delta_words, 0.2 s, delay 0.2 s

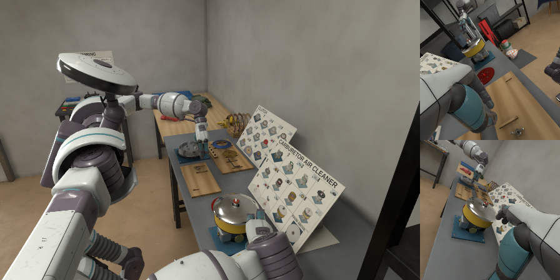R 115 593 504, 3 97 25, 13 -25 96, 119, tips 21 -39 134, 30 155 135, 6 155 137. L -49 656 1193, 3 100 -8, -27 9 96, 0, tips 22 -42 152, 24 -70 154, 9 -54 92. Base. Camera 774, 0 43 90, 100 1 0

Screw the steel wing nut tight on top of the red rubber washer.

R right 0 tipaway 0t500500500i501500501m500500500 L left 7 down 48 away 29 cw 1 tipleft 1t501493498i501504498m500500499 B500500500
